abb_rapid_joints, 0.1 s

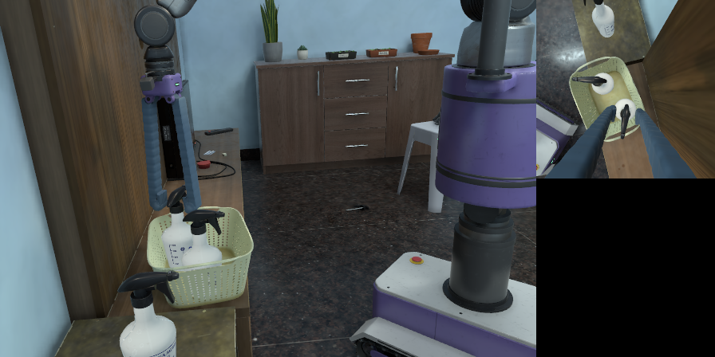R joints -53 60 77 0 42 -61, 547 675 168, 1 1 -100, 91 41 1, 62. Torso joints 85. Camera -296 1274 565, 63 -71 -33, -76 -65 -5
MoveAbsJ [-52.7,60.2,76.6,-0.4,42.4,-61.0], vmax, fine, tool0;
g_MoveTo 62.2;
Set_torso [85.3];

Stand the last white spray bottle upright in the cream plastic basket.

MoveAbsJ [-52.9,57.3,76.8,-0.4,45.3,-60.7], vmax, fine, tool0;
